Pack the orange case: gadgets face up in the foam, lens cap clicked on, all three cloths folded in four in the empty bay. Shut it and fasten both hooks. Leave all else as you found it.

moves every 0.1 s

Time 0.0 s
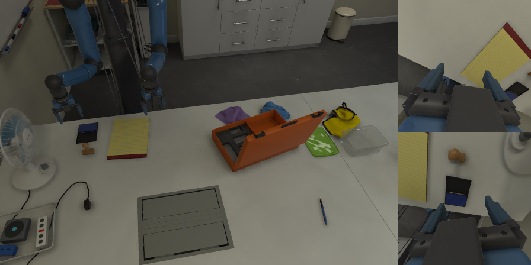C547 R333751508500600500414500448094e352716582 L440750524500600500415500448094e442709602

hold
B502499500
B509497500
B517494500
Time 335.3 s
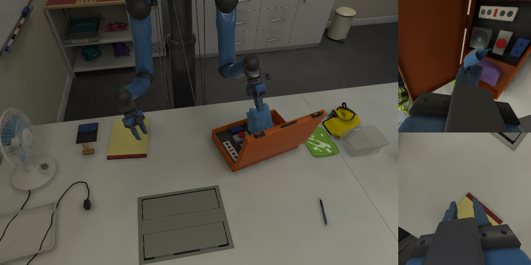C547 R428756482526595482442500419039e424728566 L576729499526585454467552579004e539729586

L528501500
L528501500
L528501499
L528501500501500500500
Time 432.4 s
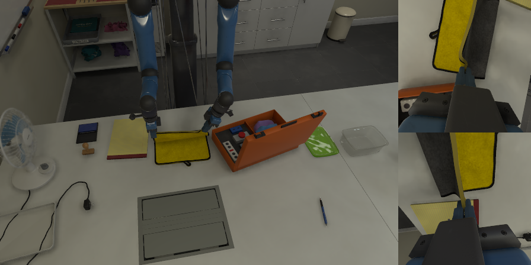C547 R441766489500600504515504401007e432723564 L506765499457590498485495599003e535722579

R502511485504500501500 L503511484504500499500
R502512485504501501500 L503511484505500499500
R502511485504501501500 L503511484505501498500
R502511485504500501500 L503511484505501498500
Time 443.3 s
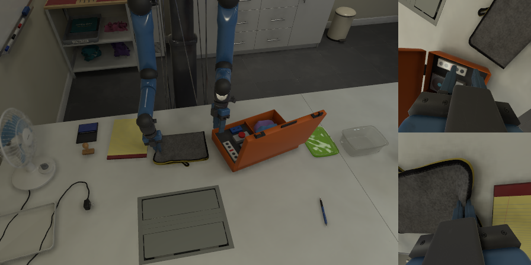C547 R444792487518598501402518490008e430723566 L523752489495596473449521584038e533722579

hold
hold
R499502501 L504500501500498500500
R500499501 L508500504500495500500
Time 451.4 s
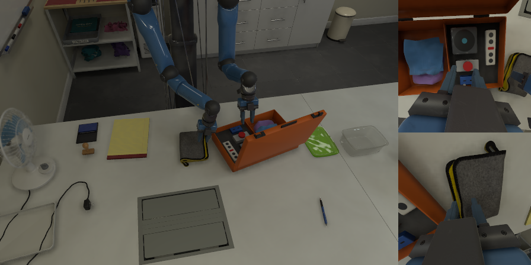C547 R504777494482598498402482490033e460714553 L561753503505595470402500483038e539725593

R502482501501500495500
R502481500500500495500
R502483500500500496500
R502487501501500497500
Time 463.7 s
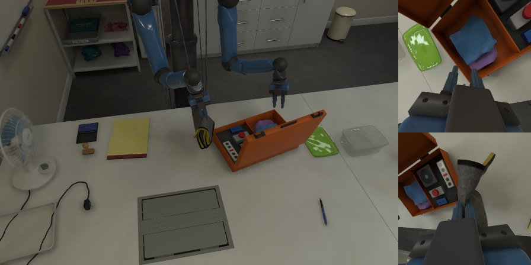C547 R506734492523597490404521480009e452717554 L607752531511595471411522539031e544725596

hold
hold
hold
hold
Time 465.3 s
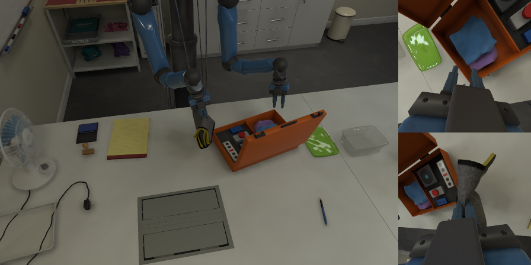C547 R506734492523597490404521480009e452717554 L607752531511595471411522539031e544725596

hold
hold
hold
hold
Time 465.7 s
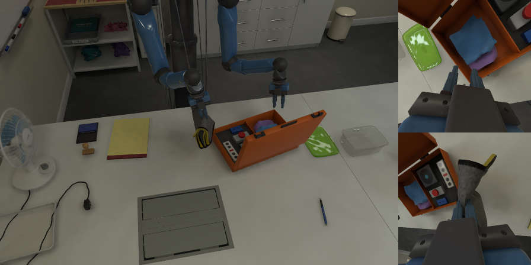C547 R506734492523597490404521480009e452717554 L607752531511595471411522539031e544725596

hold
hold
hold
hold
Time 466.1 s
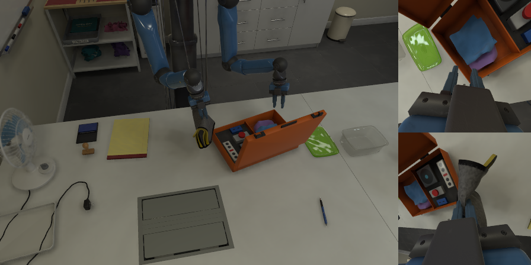C547 R506734492523597490404521480009e452717554 L607752531511595471411522539031e544725596

hold
R500497500 L500497500
R500491500e501491500 L500491500e500491500
R500483500e500482500 L500483500e499482501
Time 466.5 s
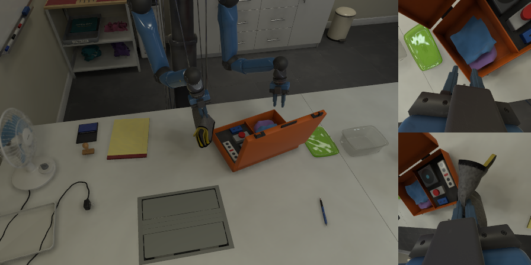C547 R506731492523597490404521480009e452716554 L607748531511595471411522539031e544723596

R499478500e500478500 L500479501e499478501
R499479501e500479500 L499479501e499479500
R500483501e500482501 L500483500e499482500
R500491500e500490501 L500491500e499490500
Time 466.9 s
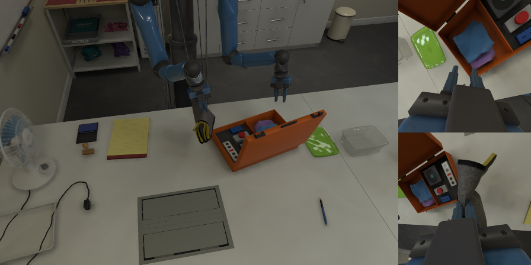C547 R506723492523597490404521480009e452706554 L607740531511595471411523539031e544714596

hold
hold
hold
hold
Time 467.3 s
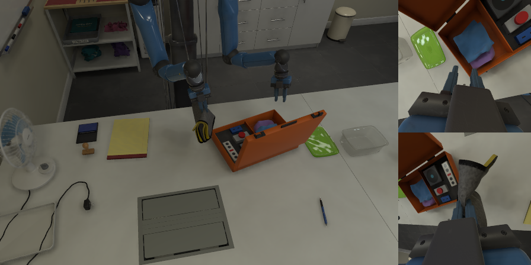C547 R506723492523597490404521480009e452706554 L607740531511595471411522539031e544713596

hold
hold
B500504500
B500512500
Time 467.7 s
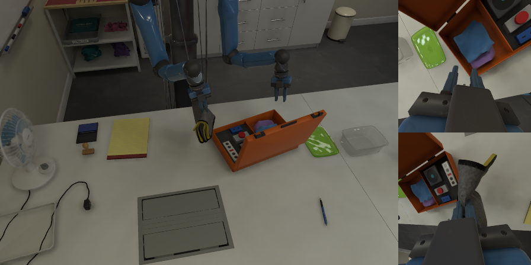C547 R507723492524597490404521480009e452706554 L608740531512595471411523539031e544713597

B500523500
B500534500
B500542500
B500546501
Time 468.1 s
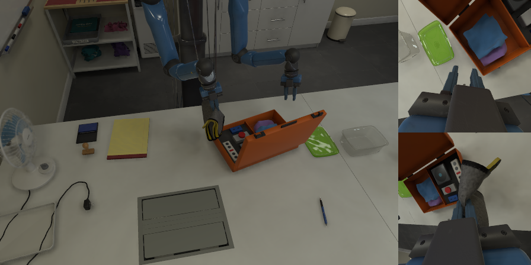C547 R522723495523597490404521480009e466706557 L623740534512595471411523539031e558713599

B500549501
B499549500
B499547500
B500542500
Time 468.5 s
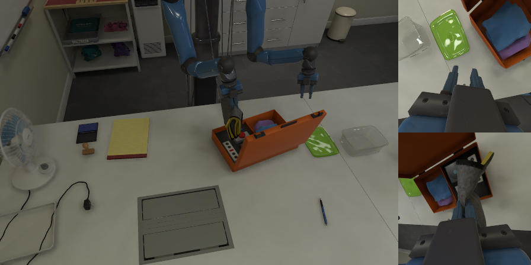C547 R542723499523597490404521480009e487706561 L643741537511595471411522539031e580713603

B500537500
B500529500
B500520501
B500509500
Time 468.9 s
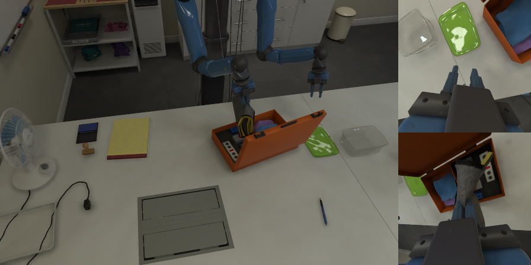C547 R557723501523597490404521480009e501706563 L658741540511595471411522539031e593713605

hold
hold
hold
hold
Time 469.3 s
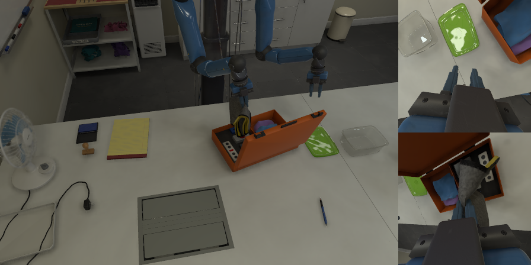C547 R554723501524597490404521480010e501706563 L655740540512595471411523539031e593713605

hold
hold
hold
hold
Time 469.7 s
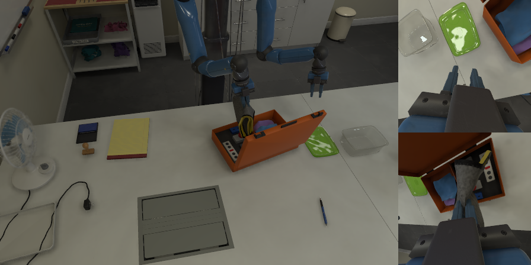C547 R556723501523597490404521480009e501706563 L657741540511595471411522539031e593713605

hold
hold
hold
R507500502500499501500
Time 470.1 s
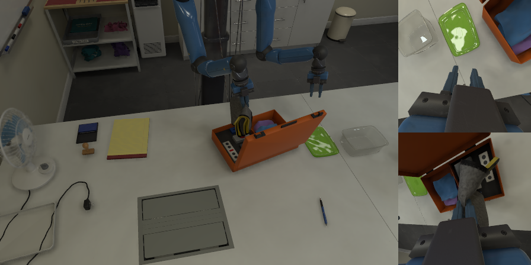C547 R555723501523597490404521480009e501706563 L656740540511595471411523539031e593713605

R514500504500498501500
R520500506500496501500
R524500508500495500500
R526500509500495500500
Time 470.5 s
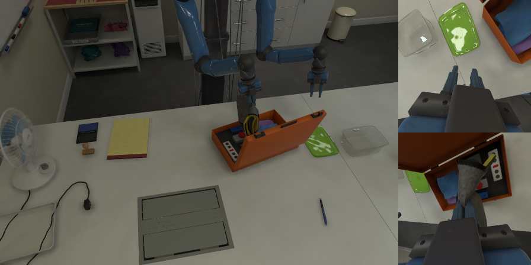C547 R565724504523597492405521475009e505704563 L656740540511595471411522539031e593713605

R527500508500496500500
R527500508500496500500
R528500509500495501500
R527501509501495501500
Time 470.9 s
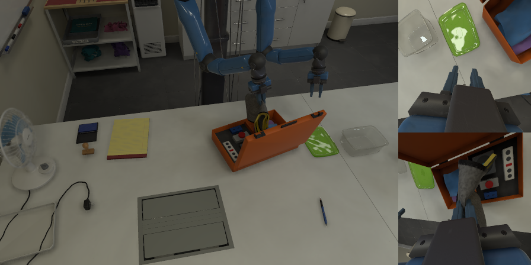C547 R577724508523597494407520470009e511702562 L656740540511595471411522539031e593713605

R527501508501495500500
R526502509500495500500
R526503509500496500500
R526505509501496500500
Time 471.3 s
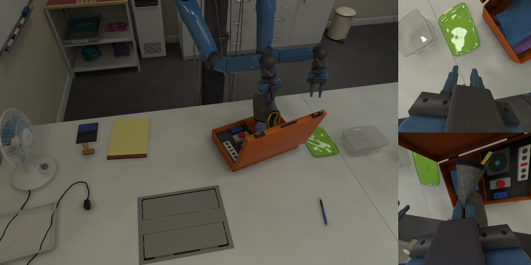C547 R589725511523597497409520465009e518698561 L656740540511595471411522539031e593713605

R526505510501496500500
R526506510501496500500
R525507510501496501500
R523509510501496501500
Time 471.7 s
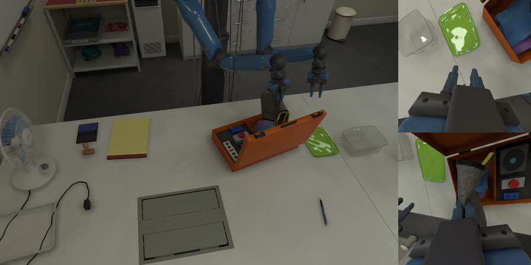C547 R601729516522598500410520460009e525694561 L656740540511595471411522539031e593713605

R520512509501497500500
R515512506501499500500
R509510504501499500500
R504505502
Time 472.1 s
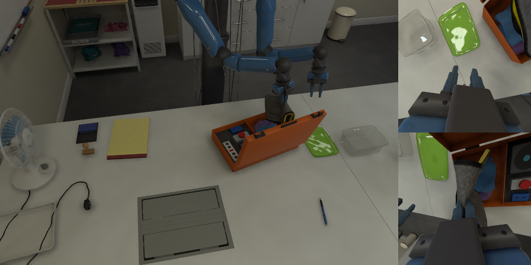C547 R607734518521598502411520459009e529692561 L656740540511595471411522539031e593713605

hold
hold
hold
hold
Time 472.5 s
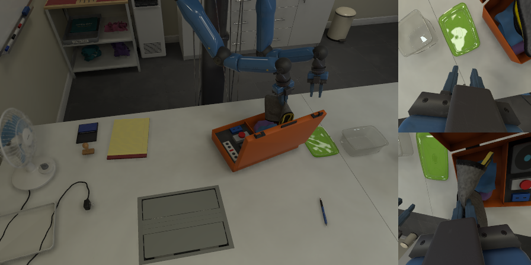C547 R607734518522598502411521459009e529692561 L656740540511595471411522539031e593713605

R500500500
hold
hold
hold
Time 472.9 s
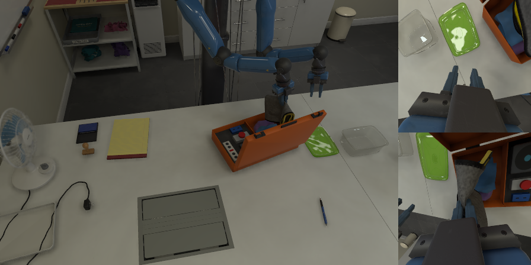C547 R607734518522598502411521459009e529692561 L656740540511595471411522539031e593713605

hold
hold
hold
hold
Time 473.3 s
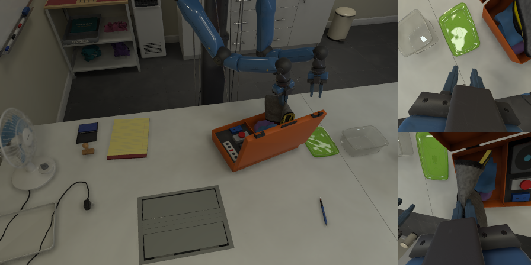C547 R607734518522598502411521459009e529692561 L656740540511595471411522539031e593713605

hold
hold
hold
hold
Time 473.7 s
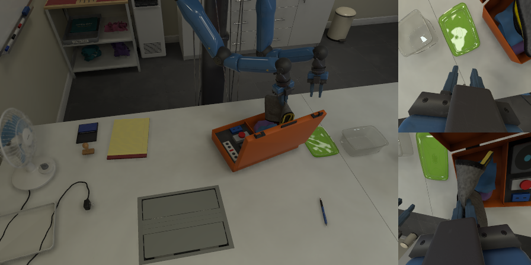C547 R607734518522598502411521459009e529692561 L656740540511595471411522539031e593713605

hold
hold
hold
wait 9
R501499501
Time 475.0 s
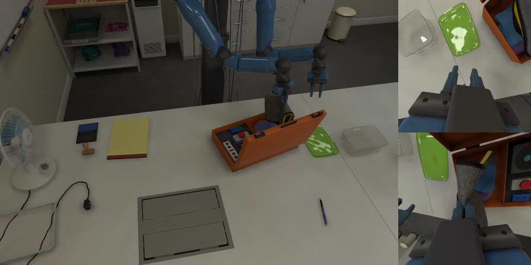C547 R607734518522598502411521459009e529692561 L656740540511595471411522539031e593713605

R504498502500500499500
R509497504501500498500
R514497506501499498500
R518496508501500498500
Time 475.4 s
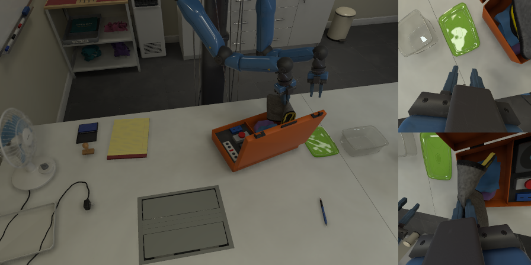C547 R611733520524597503411523460009e530690561 L656740540511595471411522539031e593713605

R520495508501500497500
R520495508501500496500
R518496508501500496500
R516498506501500497500
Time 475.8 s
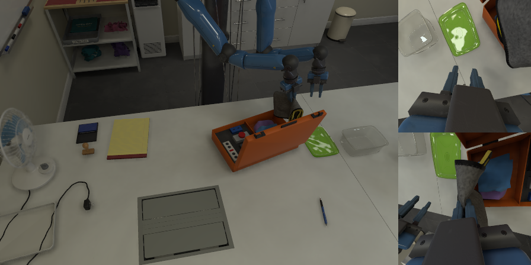C547 R619732524528596504412527461009e535687561 L657740540511595471411522539031e593713605

R511503504501500498500
R505508503501500498500
R502511501
R500512501501500499500
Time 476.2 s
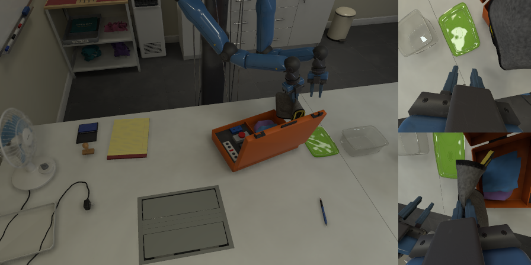C547 R622735525530595505412529462010e536686561 L656740540511595471411522539031e593713605

R500511500502500498500
R498512499
R494511497501499498500
R490511496502499497500
